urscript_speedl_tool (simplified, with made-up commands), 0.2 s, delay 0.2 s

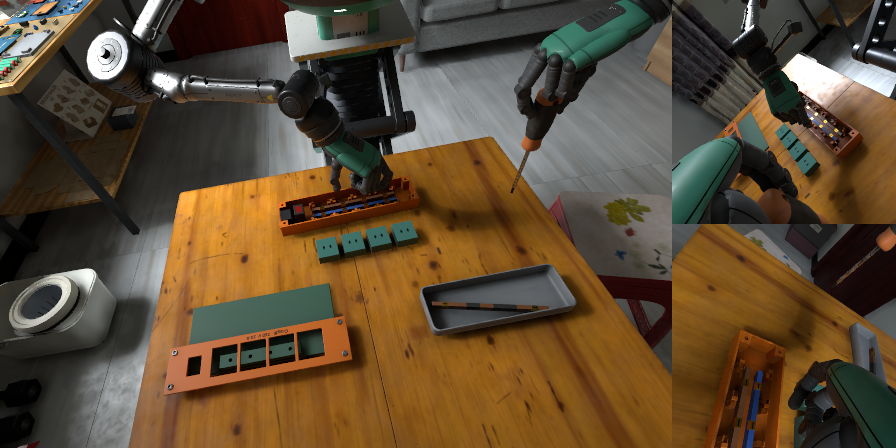R -6 486 492, -12 99 -4, 98 11 -18, 42, tips 16 5 124, 16 80 111, 6 43 75, -10 40 66, -21 39 59. L 276 309 457, -3 100 -4, 100 3 1, 24, tips 14 -27 124, 23 -65 125, 6 -67 126, -10 -43 56, -21 -38 54. Base. Camera 1237, -8 77 64, 99 10 0

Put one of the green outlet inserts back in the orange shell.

right: speedl(in_tool([-0.024, 0.057, 0.007, -0.05, 0.07, 0.68]), a=5)
right: rq_move(172)
right: set_thumb([-0.001, -0.010, 0.025])
right: set_index([0.001, -0.010, -0.007])
right: set_middle([-0.002, 0.001, -0.010])
right: set_ring([0.001, -0.001, -0.008])
right: set_little([0.000, 0.000, 0.000])
left: speedl(in_tool([0.000, 0.000, 0.000, 0.00, 0.00, 0.00]), a=5)
left: rq_move(230)
left: set_thumb([0.000, 0.000, 0.000])
left: set_index([0.000, 0.000, 0.000])
left: set_middle([0.000, 0.000, 0.000])
left: set_ring([0.000, 0.000, 0.000])
left: set_little([0.000, 0.000, 0.000])
set_base([0.000, 0.000, 0.00])
